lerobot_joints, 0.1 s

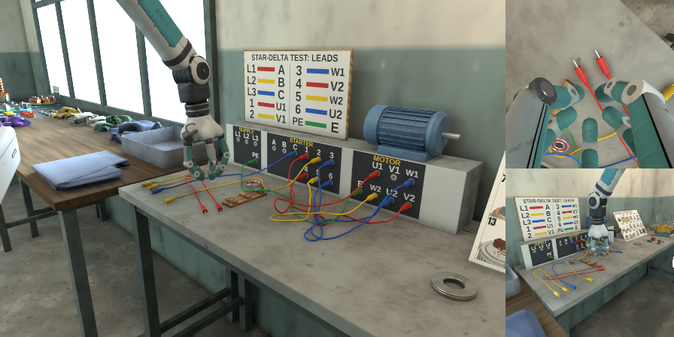R joints -24 35 105 -8 37 -61, 567 201 103, 10 -5 -99, -2 100 -5, 29, tips 0 -22 147, 22 -7 147, 13 18 147, -13 18 147, -22 -7 146. Torso joints 701. Camera 290 -667 403, 40 86 -31, 91 -42 -1
{"j1.pos": -23.8, "j2.pos": 34.7, "j3.pos": 104.8, "j4.pos": -8.2, "j5.pos": 36.6, "j6.pos": -60.9, "grip.pos": 18, "thumb_x.pos": 0.0, "thumb_y.pos": -22.5, "thumb_z.pos": 146.9, "index_x.pos": 21.9, "index_y.pos": -6.9, "index_z.pos": 146.6, "middle_x.pos": 13.1, "middle_y.pos": 18.0, "middle_z.pos": 146.8, "ring_x.pos": -13.0, "ring_y.pos": 18.3, "ring_z.pos": 146.9, "little_x.pos": -21.5, "little_y.pos": -7.0, "little_z.pos": 146.2, "t1.pos": 701.4}

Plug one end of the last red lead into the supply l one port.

{"j1.pos": -22.2, "j2.pos": 36.7, "j3.pos": 104.7, "j4.pos": 0.0, "j5.pos": 38.3, "j6.pos": -60.5, "grip.pos": 18, "thumb_x.pos": 0.0, "thumb_y.pos": -22.6, "thumb_z.pos": 146.9, "index_x.pos": 21.7, "index_y.pos": -7.0, "index_z.pos": 146.3, "middle_x.pos": 13.0, "middle_y.pos": 18.0, "middle_z.pos": 146.9, "ring_x.pos": -13.0, "ring_y.pos": 18.2, "ring_z.pos": 147.0, "little_x.pos": -21.7, "little_y.pos": -6.9, "little_z.pos": 146.1, "t1.pos": 701.6}
